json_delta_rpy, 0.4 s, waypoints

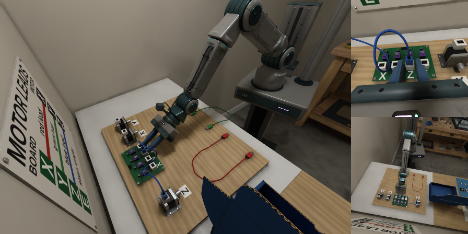R 783 -188 914, 84 -19 -50, -22 -97 0, 27. Base. Camera 977 163 1397, -53 -52 -67, -66 75 -5

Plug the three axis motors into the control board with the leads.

{"arm": {"position": {"x": -33.8, "y": 39.5, "z": 24.8}, "rotation": {"roll": 0.6, "pitch": 0.3, "yaw": 0.5}}}
